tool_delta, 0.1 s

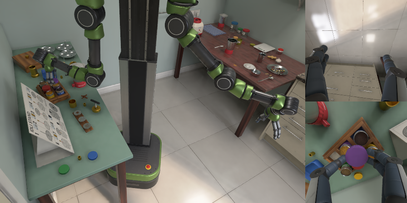R -637 874 1181, 0 100 -1, 6 -1 -100, 43, tips 0 -30 144, 12 31 146, -12 29 146. L 741 885 820, 13 99 -7, -37 11 92, 126, tips 0 75 145, 12 -74 147, -12 -74 147. Base. Camera 1012, 4 66 75, 100 -6 0

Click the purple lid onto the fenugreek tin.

R489461513502500513485t500526491i500477494m500479494 L500500500500500500500 B500500500
